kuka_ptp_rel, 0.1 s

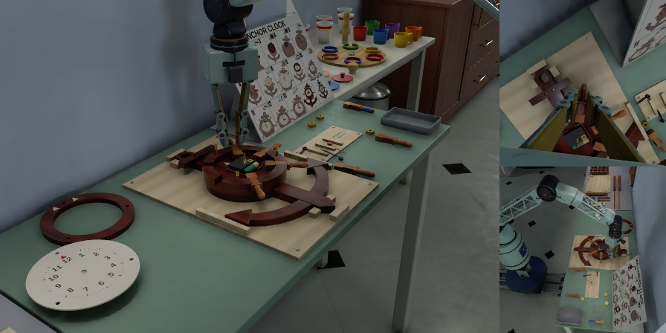R joints 6 54 71 0 56 -148, 989 -107 61, 0 0 -100, -62 -78 0, 23. Torso joints 38. Base. Camera 175 898 657, 53 -71 -46, -80 -60 -1

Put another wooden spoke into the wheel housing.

GRIP(32.9)
